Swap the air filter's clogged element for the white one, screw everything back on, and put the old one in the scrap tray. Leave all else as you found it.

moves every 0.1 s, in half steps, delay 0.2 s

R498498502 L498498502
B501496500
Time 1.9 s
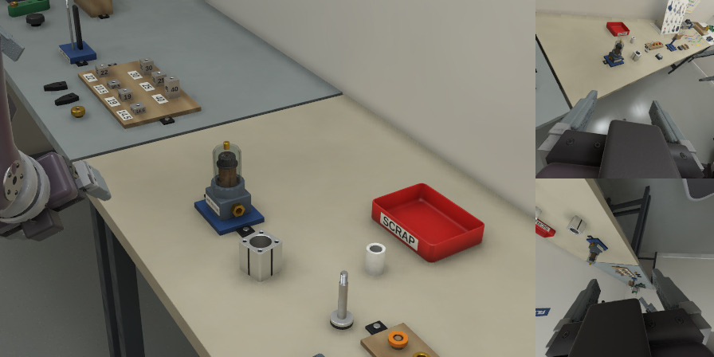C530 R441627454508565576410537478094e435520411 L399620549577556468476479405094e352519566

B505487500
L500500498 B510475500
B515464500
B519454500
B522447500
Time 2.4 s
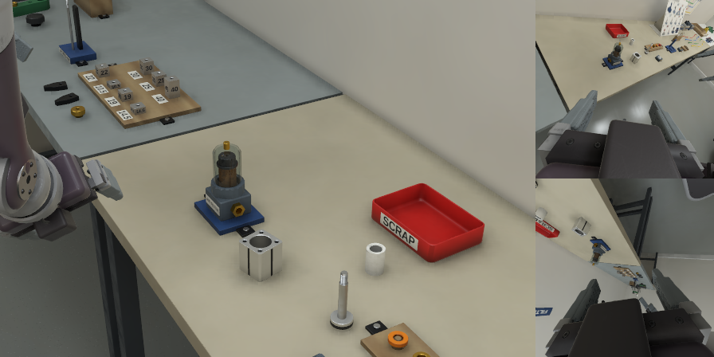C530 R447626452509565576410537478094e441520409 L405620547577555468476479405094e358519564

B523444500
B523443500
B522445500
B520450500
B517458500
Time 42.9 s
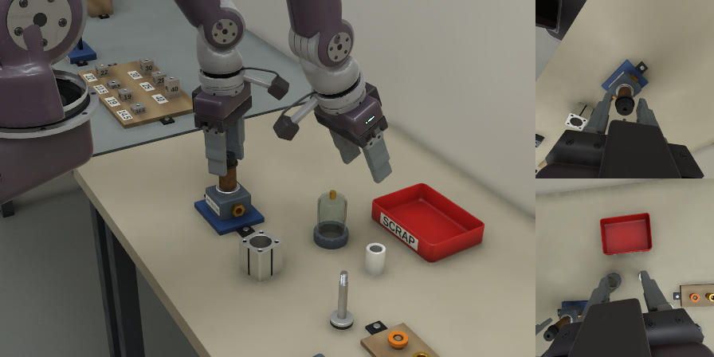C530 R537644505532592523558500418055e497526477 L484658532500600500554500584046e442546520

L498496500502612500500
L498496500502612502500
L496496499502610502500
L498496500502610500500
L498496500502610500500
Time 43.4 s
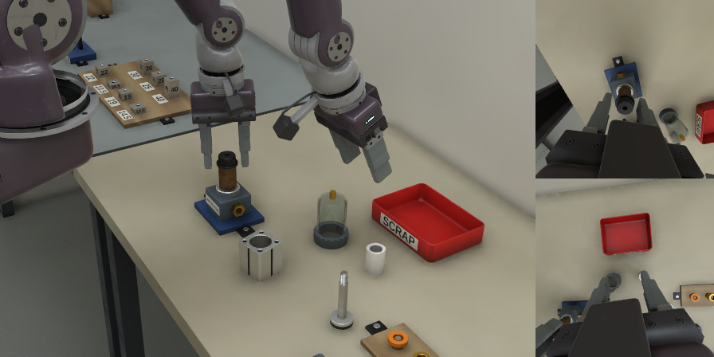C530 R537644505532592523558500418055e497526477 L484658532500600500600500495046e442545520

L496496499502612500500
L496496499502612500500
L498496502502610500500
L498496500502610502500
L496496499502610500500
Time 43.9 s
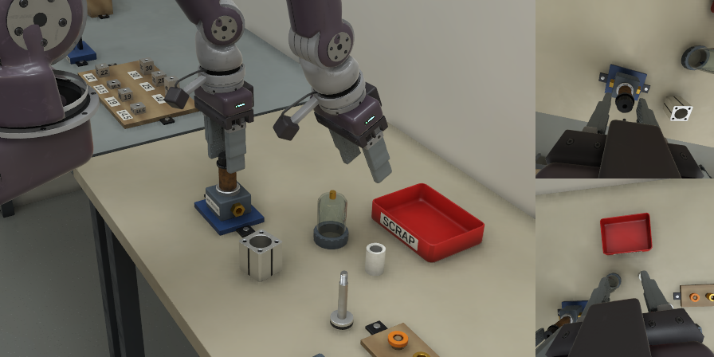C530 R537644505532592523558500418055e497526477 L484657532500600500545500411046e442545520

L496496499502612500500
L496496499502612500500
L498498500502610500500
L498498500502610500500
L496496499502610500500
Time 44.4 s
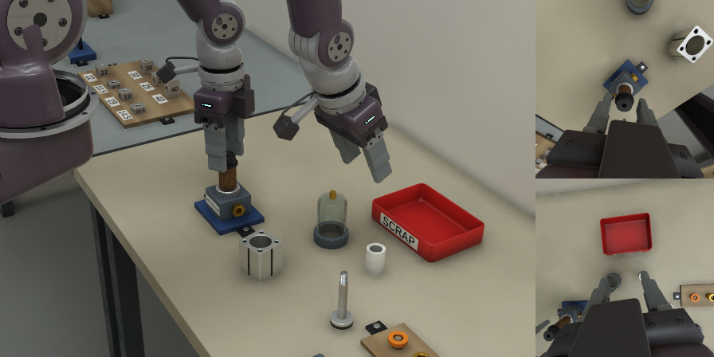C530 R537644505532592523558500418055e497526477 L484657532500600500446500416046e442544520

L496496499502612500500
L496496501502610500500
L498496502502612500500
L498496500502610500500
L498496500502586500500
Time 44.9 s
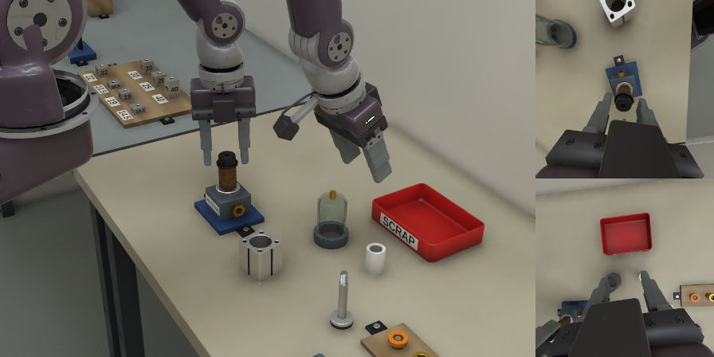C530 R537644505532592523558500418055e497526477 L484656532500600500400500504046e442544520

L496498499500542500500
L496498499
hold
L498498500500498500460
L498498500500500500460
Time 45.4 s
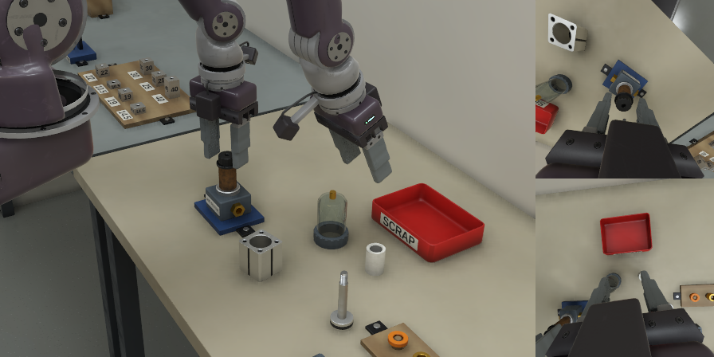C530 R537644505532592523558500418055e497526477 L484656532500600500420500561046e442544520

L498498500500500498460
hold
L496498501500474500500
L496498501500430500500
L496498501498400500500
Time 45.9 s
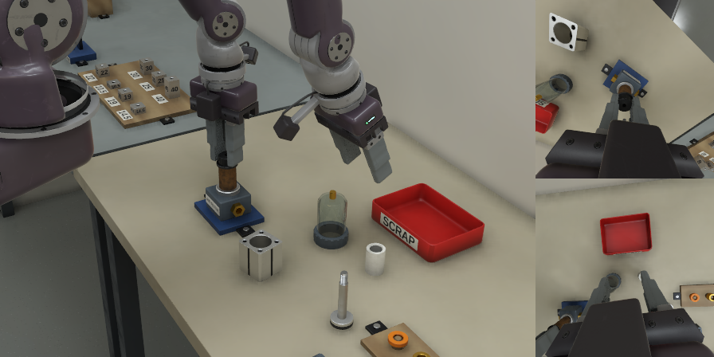C530 R537644505532592523558500418055e497526477 L484656532500600500420500560023e442544520

L496498501498390500500
L496498501498388500500
L496498501498388498500
L494498501498388498500
L494498501498388498500
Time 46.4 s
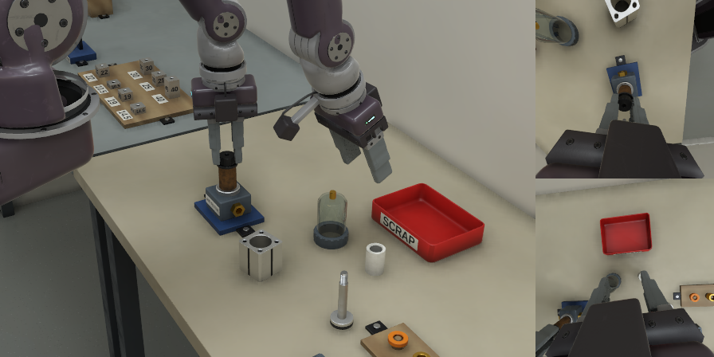C530 R537644505532592523558500418055e497526477 L485656532500600500402500479023e442544520

L494498501498388500500
L494498501498388500500
L494498501498390500500
L494498501496390499500
L494498501496388499500
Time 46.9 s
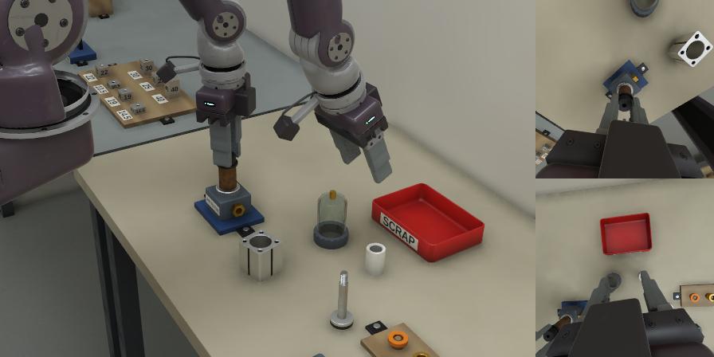C530 R537644505532592523558500418055e497526477 L485656532500600500469500405023e442544520

L494498501498386500500
L494498501498388500500
L494498499496390499500
L494498499496388497500
L494496499496388497500
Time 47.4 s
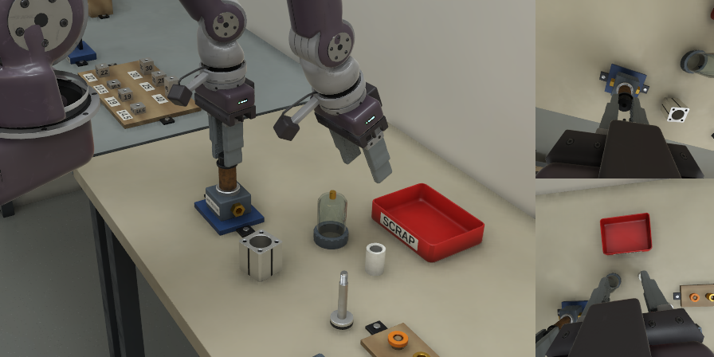C530 R537644505532592523558500418055e497526477 L485656532500600501566501425023e442544520

L494496499498388498500
L494496499498388498500
L494496499496388497500
L494496499496388497500
L494496499498388498500
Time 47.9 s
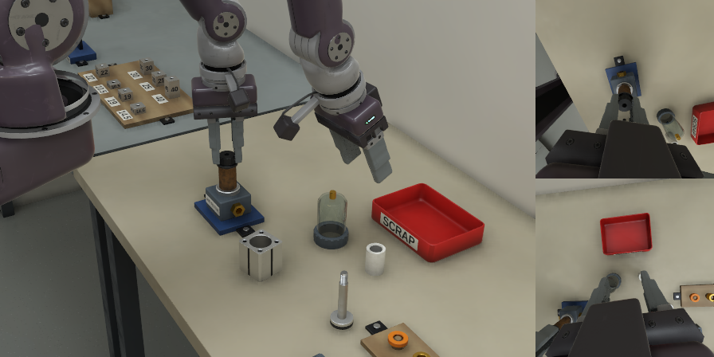C530 R537644505532592523558500418055e497526477 L484656532500600500598500520023e442544520

L496496499498388500500
L496496499498388500500
L496496499498388500500
L496496499498412498500
L496496501498458498500
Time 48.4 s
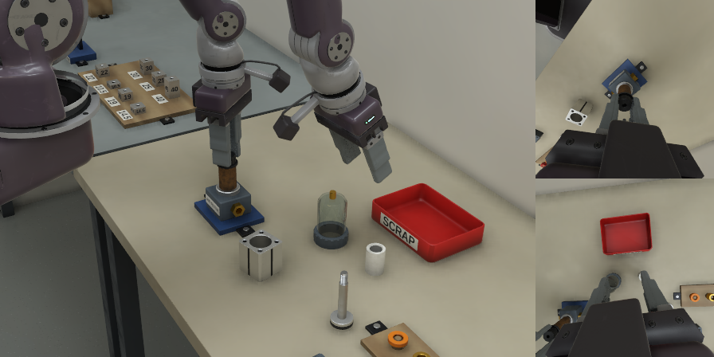C530 R537644505532592523558500418055e497526477 L484656532500600500532500595023e442544520

hold
hold
L496496501500500500500
hold
hold
L496496499500502500523
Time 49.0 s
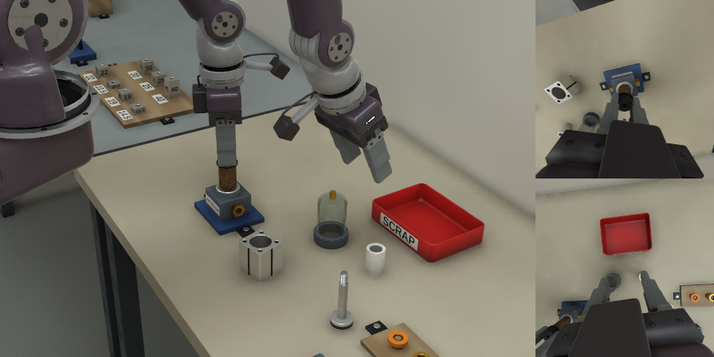C530 R537644505532592523558500418055e497526477 L484656532500600500493500600023e441544520

hold
hold
L498498502500500500500
L498500500500524500500
L498498500500570500500
L496498499502602500500
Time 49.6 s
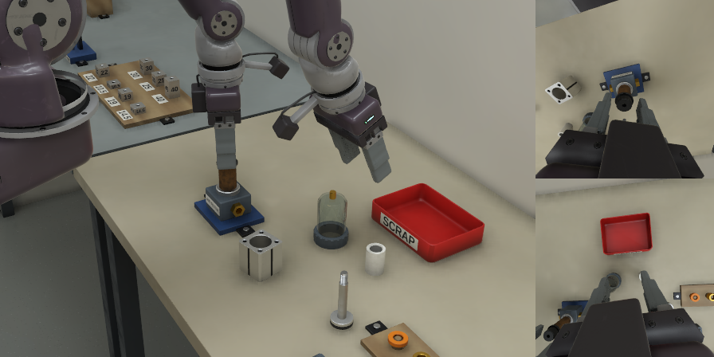C530 R537644505532592523558500418055e497526477 L484655532500600500493500600046e441544520

L496498499502610500500
L496498499502610500500
L498498500502610500500
L498498500502610500500
L498498500502610500500
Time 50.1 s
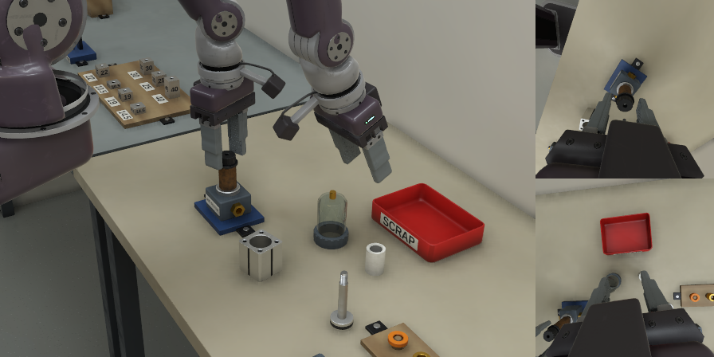C530 R537644505532592523558500418055e497526477 L484656532500600500571500570046e441544520

L498498502502610500500
L496498501502612500500
L496498499502612500500
L498498500502612502500
L498498500502612502500
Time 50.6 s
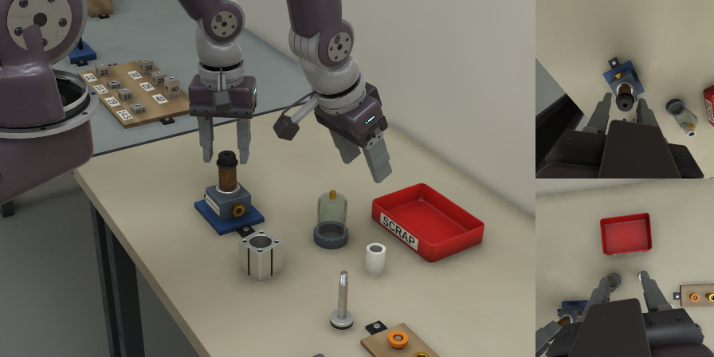C530 R537644505532592523558500418055e497526477 L484656532500600500597500475046e441544520

L498498500502610500500
L496498499502610500500
L496498499502612500500
L496498499502610500500
L498498500502610500500
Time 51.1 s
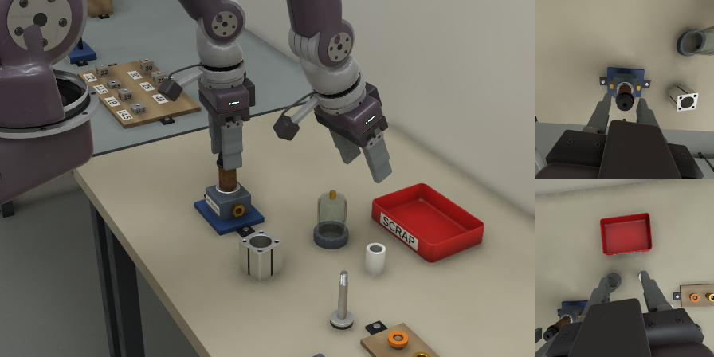C530 R537644505532592523558500418055e497526477 L484656532500600500526500403046e441544520

L498498500502612500500
L498498502502610500500
L496498501502612500500
L496498499502610500500
L496498499502610500500
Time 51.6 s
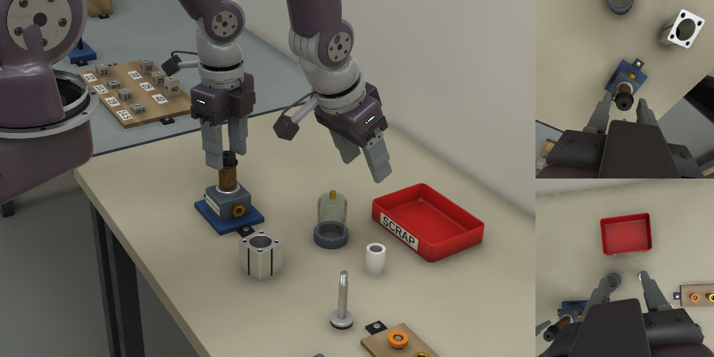C530 R537644505532592523558500418055e497526477 L484656532500600500430500429046e441544520

L498498500502610500500
L498498500502610500500
L498498500502612500500
L496498499502588500500
L496498499500542500500
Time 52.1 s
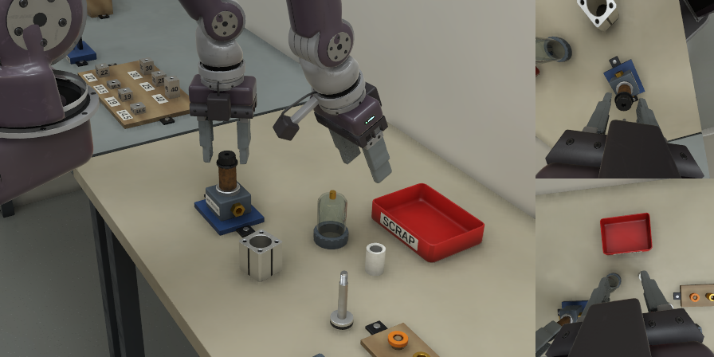C530 R537644505532592523558500418055e497526477 L484656532500600500403500524046e441544520

hold
hold
L498498500500498498460
L498498500500500498460
L498498500500500500466
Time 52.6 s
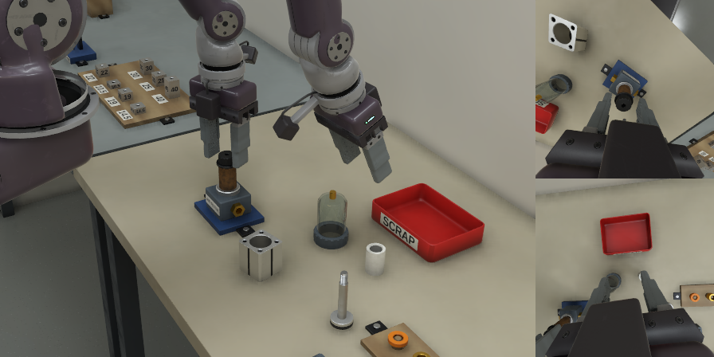C530 R537644505532592523558500418055e497526477 L484656532500600500420500560046e441544520

hold
L496498501500474500500
L496498501500430500500
L496498501498400500500
L496498501498390500500
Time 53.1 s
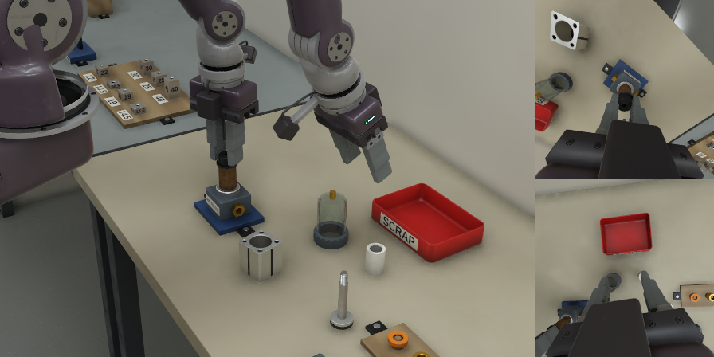C530 R537644505532592523558500418055e497526477 L484656532500600500416500554023e441544520

L496496501498390500500
L494496501498388500500
L494496501498388498500
L494496501498388498500
L494496501498390500500
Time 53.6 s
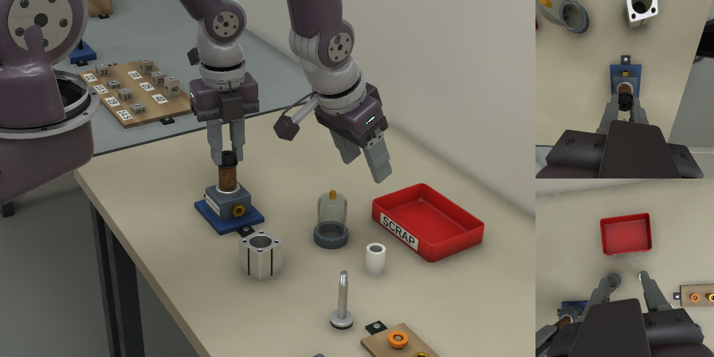C530 R537644505532592523558500418055e497526477 L485656532500600500409500459023e441544520

L494496501498388500500
L494496501496390499500
L494496501496390499500
L494496501498390500500
L494496501498388500500
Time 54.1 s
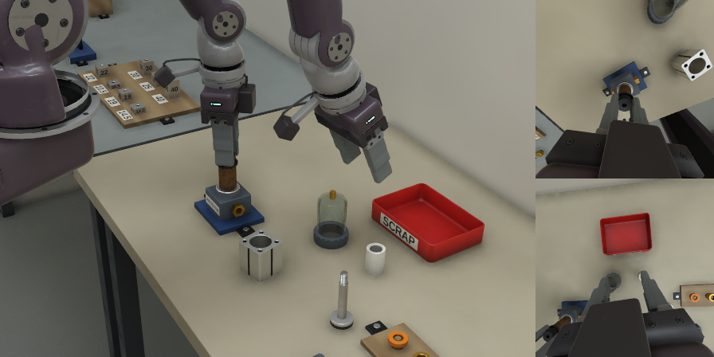C530 R537644505532592523558500418055e497526477 L485656532500600500490500401023e441544520

L494496501496390499500
L494496501496388499500
L494496499498388500500
L494496499498390498500
L494496499498390498500
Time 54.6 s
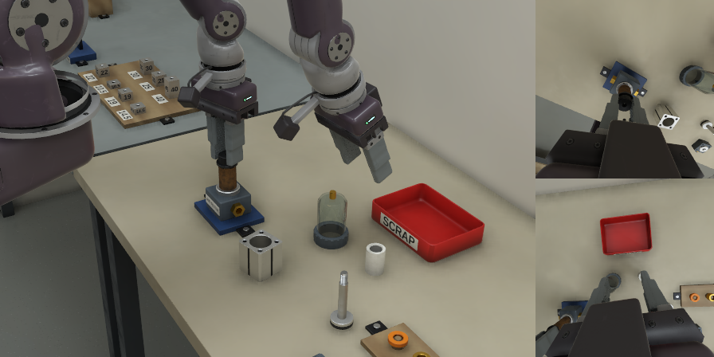C530 R537644505532592523558500418055e497526477 L485655532500600500581500441023e441544520

L494496499496388497500
L494496499496390497500
L494496501498388498500
L494496501498388500500
L494496499498390500500
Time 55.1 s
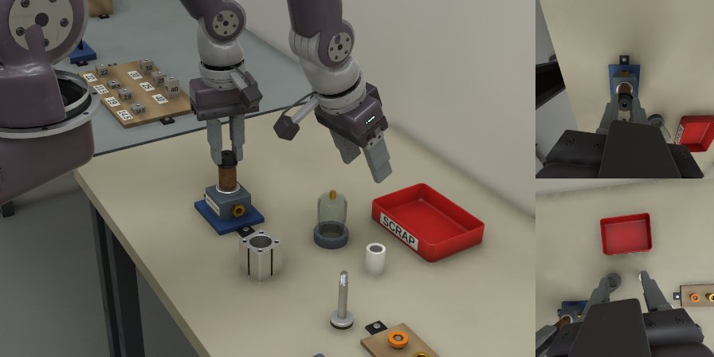C530 R537644505532592523558500418055e497526477 L484655532500600500592500540023e441544520

L496496499498390498500
L496496499498388498500
L496496501498414500500
L496496501498458500500
hold
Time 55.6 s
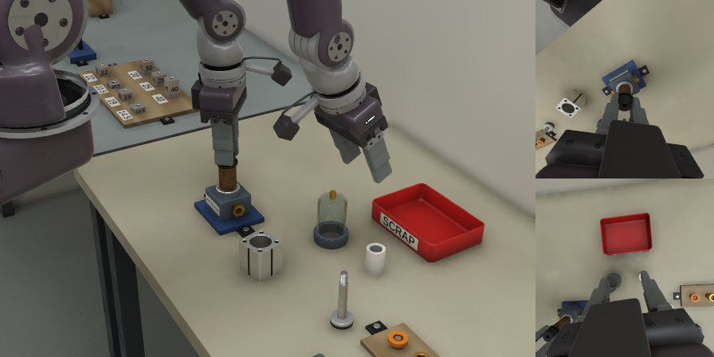C530 R537644505532592523558500418055e497526477 L484655532500600500511500599023e441544520

hold
L496496501500500500523
hold
L496498499
hold
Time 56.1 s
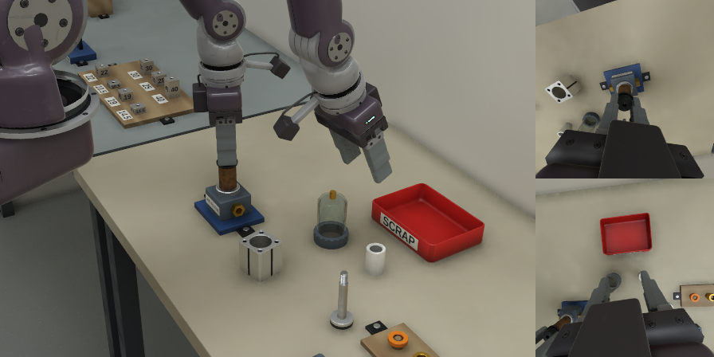C530 R537644505532592523558500418055e497526477 L484655532500600500492500600038e441544520

L496498497500508500500
L498498500500544500500
L498498500500584500500
L496498501502602500500
L496496501502604500500
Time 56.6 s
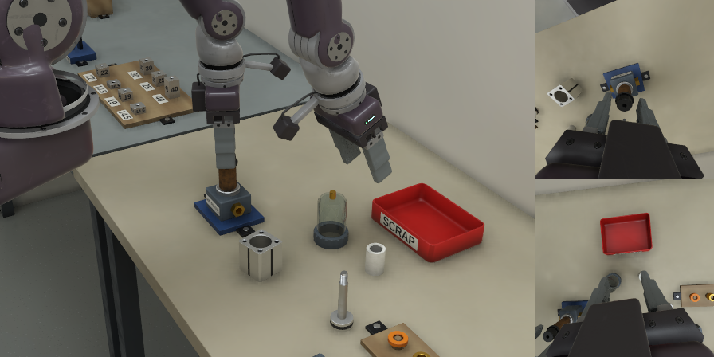C530 R537644505532592523558500418055e497526477 L484655532500600500506500600046e441544520

L496498499502604500500
L498498500502604500500
L498498500500604500500
L498498500500604500500
L496498499502604500500
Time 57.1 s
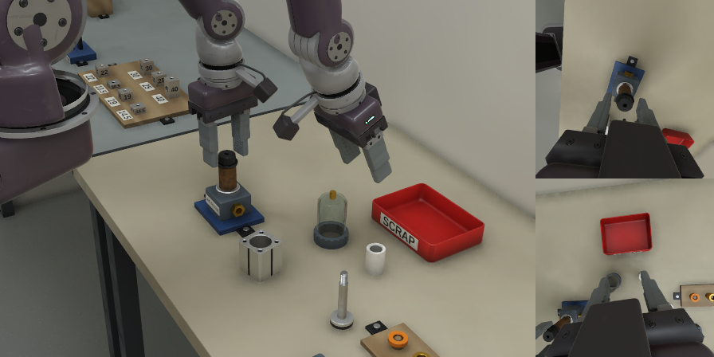C530 R537644505532592523558500418055e497526477 L484655532500600500586500551046e441543520

L496498499502606500500
L496496499502604500500
L498496500502604500500
L498498500502604500500
L498498500502606500500
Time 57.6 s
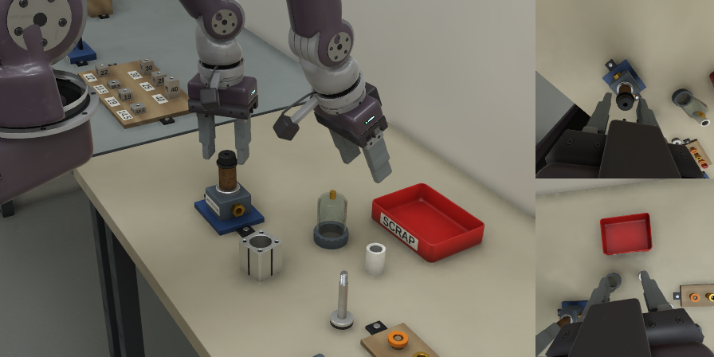C530 R537644505532592523558500418055e497526477 L484655532500600500590500457046e441543520

L496498499502604500500
L496498499502596500500
L496498501502560500500
L498498502500522500500
L498498500
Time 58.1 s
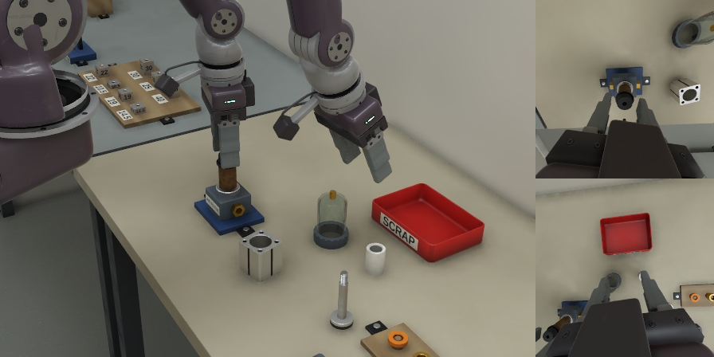C530 R537644505532592523558500418055e497526477 L484655532500600500517500401046e441543520

L496498499500500500460
L496498499500500500460
L498498500500500500460
L498498500500500500477
L498498500500492500500
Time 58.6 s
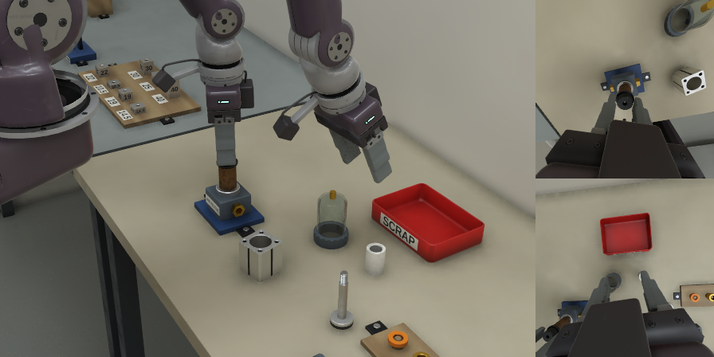C530 R537644505532592523558500418055e497526477 L484655532500600500507500400024e441543520

L498498500500456500500
L498498500498418500500
L498498502498398500500
L498498502498396498500
L498498502498396498500
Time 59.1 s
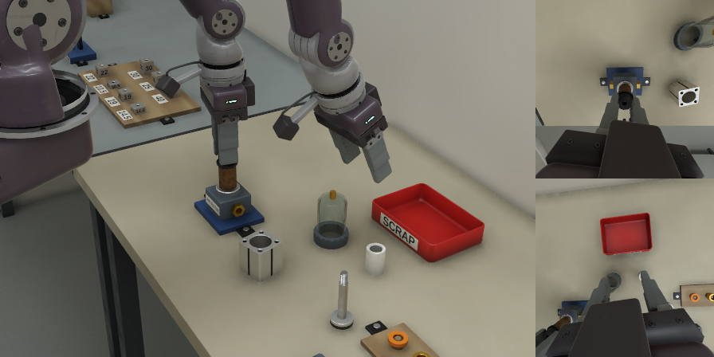C530 R537644505532592523558500418055e497526477 L484655532500600500538500407023e441543520

L498498502496396497500
L497498504496396497500
L495498503498396498500
L495498503498394498500
L495498503498394498500
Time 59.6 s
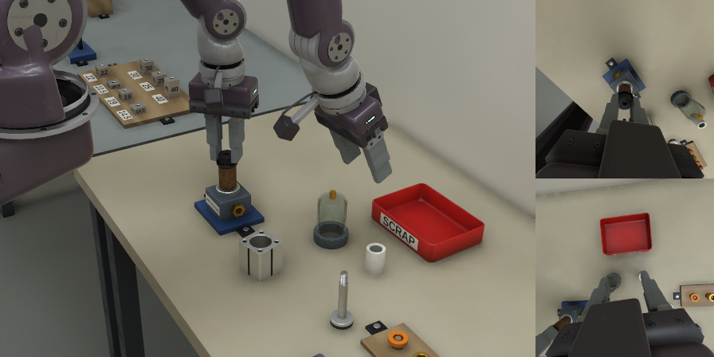C530 R537644505532592523558500418055e497526477 L484655532500600500598500480023e441543520

L495498503498396498500
L493498503498396500500
L493498503500396500500
L493498503500394500500
L491496502498394500500
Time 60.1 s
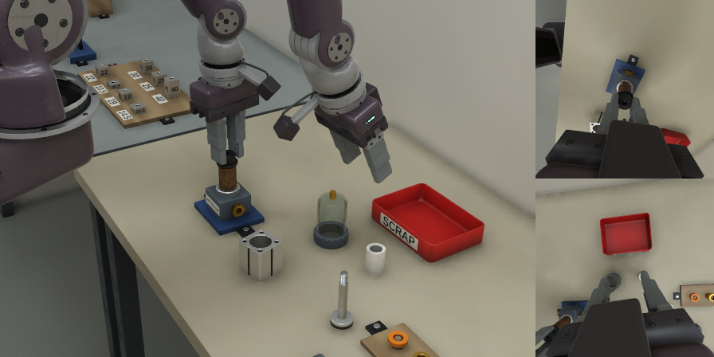C530 R537644505532592523558500418055e497526477 L485655532500600499571500570023e441543520

L492496500498402500500
L492494500500440502500
L492492500
L492492500500496500500
hold
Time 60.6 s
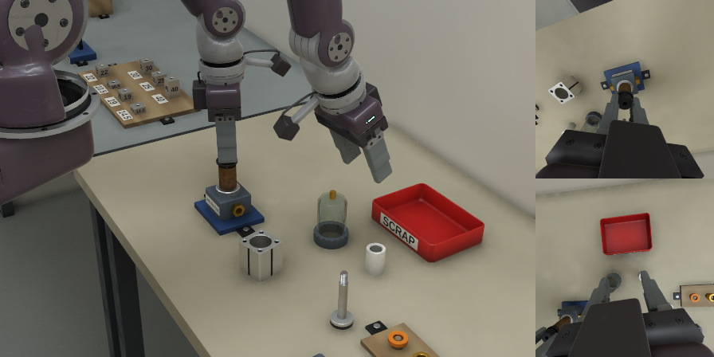C530 R537644505532592523558500418055e497526477 L485654532501600500494500600023e441543520

hold
hold
R487498505500498498500 L492488498
R475500511500494498500 L492478498
R455500519500490500500 L494464501
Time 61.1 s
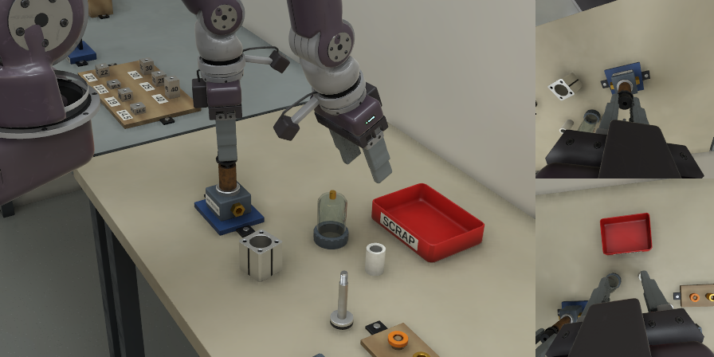C530 R537644505532592523558500418055e497526477 L485653532501600500492500600023e441542520

R437504528500486500500 L494454501
R417508536500480500500 L485456505500498502500
R405508543500474500500 L470468514500496502500
R400506546500472500500 L448482526500492500500
R396508548500472500500 L427494536500486500500
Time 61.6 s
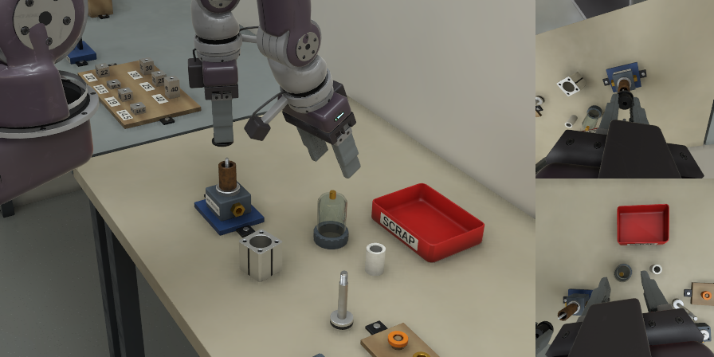C530 R524645511530592526566500425055e491525483 L483644532500600500492500600023e438534520

R396508548500470500500 L414498541500482500500
R398508546500470502500 L411500545500480500500
R410506540502472502500 L418500538500482502500
R426506531502476502500 L432500531502484502500
R448504522500484500500 L455498521502488502500
